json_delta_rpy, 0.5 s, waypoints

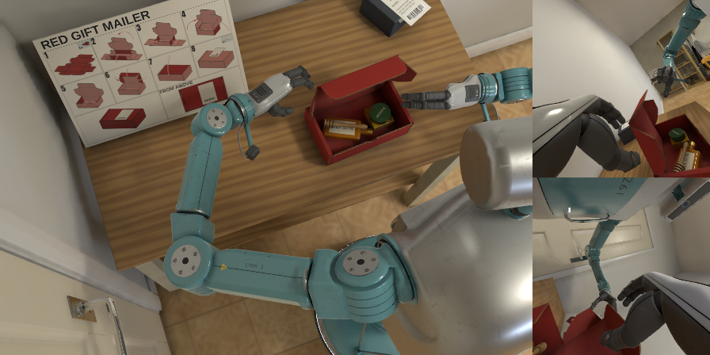R 376 -76 981, 51 74 -43, -20 59 78, 59, tips 15 9 125, 21 84 126, 4 82 126. L 486 143 980, -2 -61 -79, -33 75 -57, 54, tips 15 -12 124, 21 -82 125, 4 -82 125. Base. Camera 41 438 2139, 26 -13 -96, -42 -91 1

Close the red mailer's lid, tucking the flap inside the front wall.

{"right": {"position": {"x": 24.0, "y": -49.8, "z": 13.2}, "rotation": {"roll": -1.7, "pitch": 21.4, "yaw": -2.6}, "grip": 0.53, "thumb": {"thumb_x": 0.0, "thumb_y": 8.0, "thumb_z": -1.0}, "index": {"index_x": 0.0, "index_y": -6.2, "index_z": -1.0}, "middle": {"middle_x": 0.0, "middle_y": -2.6, "middle_z": -1.0}}, "left": {"position": {"x": 9.7, "y": -0.1, "z": -2.2}, "rotation": {"roll": 1.4, "pitch": 17.5, "yaw": 8.2}, "thumb": {"thumb_x": 0.2, "thumb_y": 0.1, "thumb_z": 0.0}, "index": {"index_x": 0.0, "index_y": -0.7, "index_z": -0.3}, "middle": {"middle_x": 0.0, "middle_y": -0.2, "middle_z": 0.0}}, "base": {"forward": 0.0, "left": -0.1, "turn_left": 0.0}}
